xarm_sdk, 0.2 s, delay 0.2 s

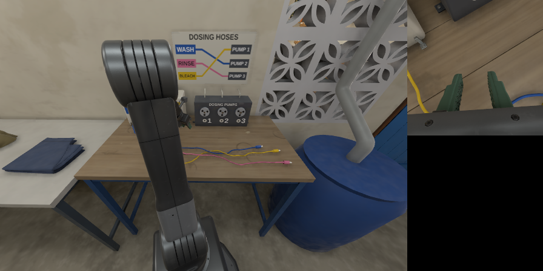R 581 -97 116, 41 -38 -83, -68 -73 0, 34. Base. Camera -85 -22 553, 77 -20 -61, -26 -97 0
arm.set_servo_cartesian([580.8, -96.9, 116.2, -180.0, -33.9, -42.9])
arm.set_gripper_position(265)
base.move(0.0, 0.0, 0.0)

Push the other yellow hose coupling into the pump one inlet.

arm.set_servo_cartesian([527.3, -184.2, 112.9, -180.2, -34.0, -53.1])
base.move(-0.1, 0.0, 0.0)
